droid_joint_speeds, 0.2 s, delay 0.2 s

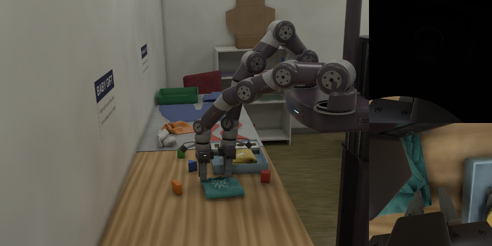R joints -9 38 85 42 40 12 -35, 396 -109 35, 9 15 -99, 9 -99 -14, 30. L joints -34 90 12 33 -5 44 -135, 505 -91 37, 4 5 -100, -12 99 5, 30. Torso joints 823. Base. Camera 528 1400 734, 3 -96 -29, -100 -1 -5

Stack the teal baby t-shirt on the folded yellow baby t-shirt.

[-0.02, -0.46, -0.16, 0.59, -0.24, 0.00, 0.25, 0.49, -0.01, -0.45, 0.15, 0.31, -0.01, -0.01, 0.03, 0.49, -0.001, 0.000, 0.000, 0.00]
